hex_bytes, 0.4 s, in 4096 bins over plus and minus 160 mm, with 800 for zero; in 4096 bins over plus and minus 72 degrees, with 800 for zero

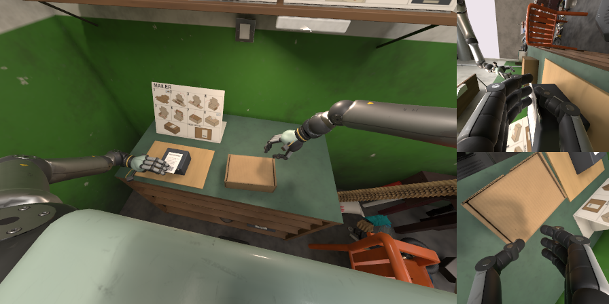R 203 571 406, -51 86 9, -63 -44 64, 26, tips 0 -23 144, 23 21 147, 0 21 146, -23 22 146. L -307 643 352, 97 18 -19, -17 98 3, 0, tips 0 9 145, 23 -9 146, 0 -9 146, -23 -7 147. Base. Head 11 54. Camera 1532, 0 81 58, 100 0 0

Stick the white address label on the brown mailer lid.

800800800800800800CA98008008008008008008008008008008008007D77587E47FD8306F3FFF8007C57E18008127F58008137F280081C7EB800800800800800
